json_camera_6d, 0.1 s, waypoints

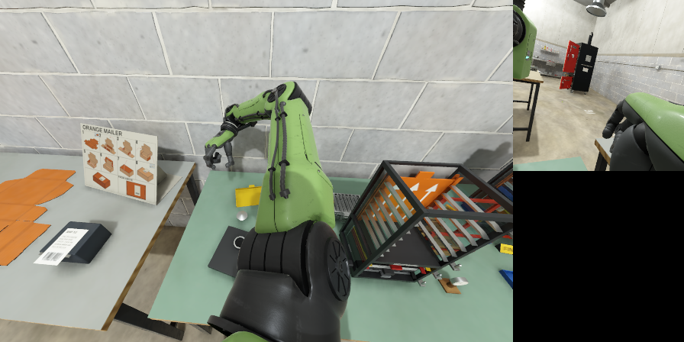R -122 -6 583, 3 99 11, -62 10 -77, 29, tips 16 17 107, 16 77 108, 6 44 74, -10 40 66. Base. Head -69 41. Camera 1395, 0 -75 -66
{"arm": {"position": [-0.122, -0.006, 0.583], "rotation": [0.780, 0.046, -0.624, -0.625, 0.104, -0.774], "gripper": 0.029, "thumb": [0.016, 0.017, 0.107], "index": [0.016, 0.077, 0.108], "middle": [0.006, 0.044, 0.074], "ring": [-0.010, 0.040, 0.066]}, "base": [0.000, 0.000, 0.000], "head": [-1.205, 0.721]}

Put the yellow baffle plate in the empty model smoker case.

{"arm": {"position": [-0.122, 0.017, 0.603], "rotation": [0.781, 0.044, -0.623, -0.624, 0.103, -0.775], "gripper": 0.029, "thumb": [0.016, 0.018, 0.107], "index": [0.016, 0.077, 0.108], "middle": [0.006, 0.043, 0.074], "ring": [-0.010, 0.040, 0.066]}, "base": [0.000, 0.000, 0.000], "head": [-1.197, 0.731]}
